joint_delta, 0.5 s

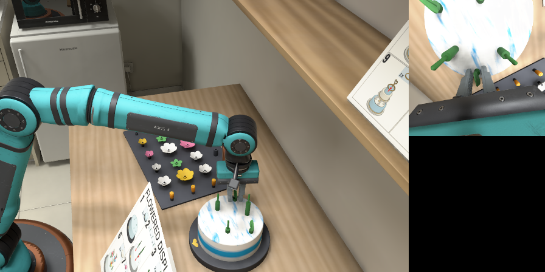R joints 8 18 82 1 79 -96, 835 -103 107, 0 2 -100, -100 3 0, 19. Camera 670 -948 982, 7 79 -61, 100 -8 1

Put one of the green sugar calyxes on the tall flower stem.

R500497465500538500499
